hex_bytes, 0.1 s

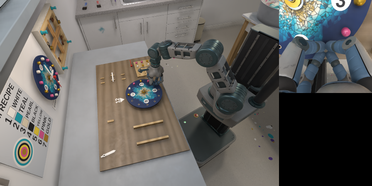R 59 775 720, 0 100 0, 55 0 84, 6, tips 0 -12 155, 13 0 156, 0 13 156, -13 0 156. Base. Camera 839, -5 77 63, 100 6 0

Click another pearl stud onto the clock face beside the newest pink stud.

80C7EC849800800800FFF8007CD8268338008408008348407CC800840800800800
